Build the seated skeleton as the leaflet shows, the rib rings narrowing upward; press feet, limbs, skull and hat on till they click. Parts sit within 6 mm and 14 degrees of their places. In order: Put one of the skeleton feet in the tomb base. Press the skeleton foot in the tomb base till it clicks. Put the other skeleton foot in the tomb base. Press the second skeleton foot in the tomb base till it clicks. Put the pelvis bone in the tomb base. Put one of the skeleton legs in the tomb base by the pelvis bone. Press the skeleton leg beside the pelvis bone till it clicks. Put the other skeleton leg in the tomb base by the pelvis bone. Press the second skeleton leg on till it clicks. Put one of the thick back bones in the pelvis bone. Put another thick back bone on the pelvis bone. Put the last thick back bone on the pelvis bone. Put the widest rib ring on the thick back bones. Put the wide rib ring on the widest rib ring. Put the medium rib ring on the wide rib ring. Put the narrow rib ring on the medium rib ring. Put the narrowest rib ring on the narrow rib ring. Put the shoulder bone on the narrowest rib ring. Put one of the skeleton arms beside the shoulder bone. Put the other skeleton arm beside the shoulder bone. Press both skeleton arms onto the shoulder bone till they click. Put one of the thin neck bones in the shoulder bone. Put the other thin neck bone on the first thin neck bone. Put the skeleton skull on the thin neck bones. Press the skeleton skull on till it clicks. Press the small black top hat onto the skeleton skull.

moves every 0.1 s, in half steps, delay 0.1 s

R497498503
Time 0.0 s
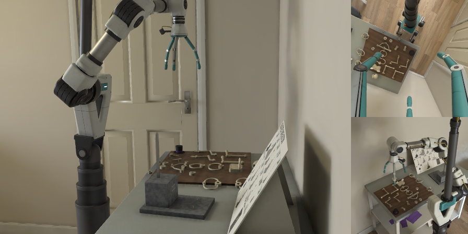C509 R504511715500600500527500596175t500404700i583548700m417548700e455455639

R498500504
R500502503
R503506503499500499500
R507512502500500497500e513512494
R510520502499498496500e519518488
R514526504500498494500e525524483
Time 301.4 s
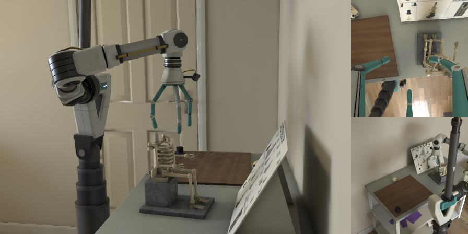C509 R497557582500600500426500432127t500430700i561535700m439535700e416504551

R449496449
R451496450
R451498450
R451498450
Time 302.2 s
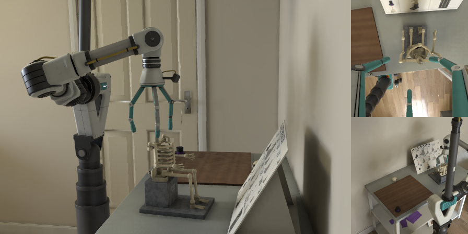C509 R481557563500600500426500432127t500430700i561535700m439535700e398512547

R475496474
hold
R496498498
hold
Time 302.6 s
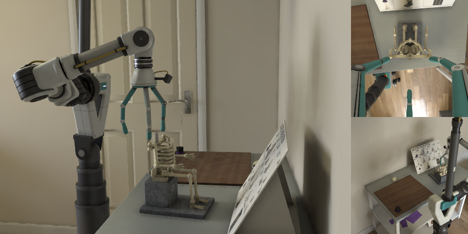C509 R476557557500600500427500432127t500430700i561535700m439535700e393514546

hold
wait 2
R498500504500502500500
R500504503
R500508503
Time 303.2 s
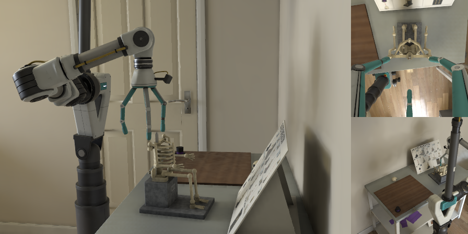C509 R476557557500600500426500433127t500430700i561535700m439535700e393514546

R500508503
R497508503
R497508503
R496512501500500503500
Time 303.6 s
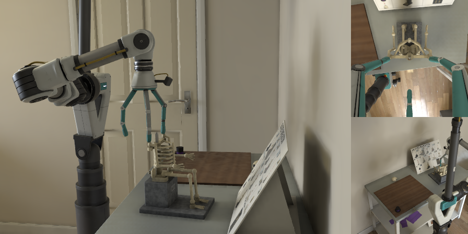C509 R476559557500600500426500433127t500430700i561535700m439535700e392515546

R497516500501500504500
hold
Ri499500500
hold
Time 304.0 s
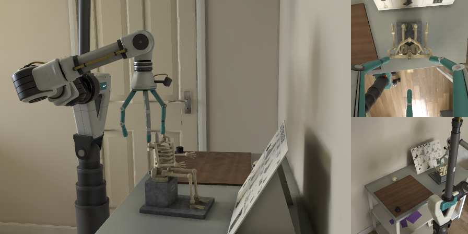C509 R475559557500600500426500433128t500430699i562535699m439535700e392515546

hold
R499522499501502507500
R497528497504502510500
R497534497502500511500
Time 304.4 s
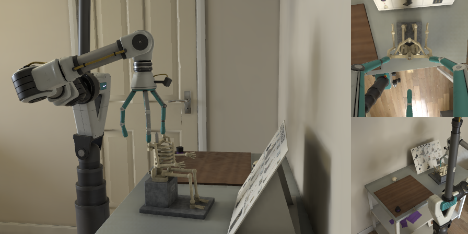C509 R475559557500600500426500433128t500429699i561535699m439535700e392515546

R499538496503500513500
R498540494i500501502
R498540494t500502501e508500501
Rt500505501i507502501
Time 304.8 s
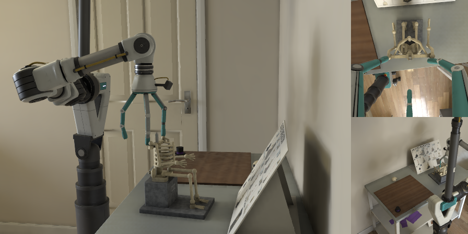C509 R475562557498600502426500433127t500424698i553536700m439535700e392516546

Rt500508502i510500501
Rt500509502i512500500
Rt500510502i513500499
Rt500511502i514500498
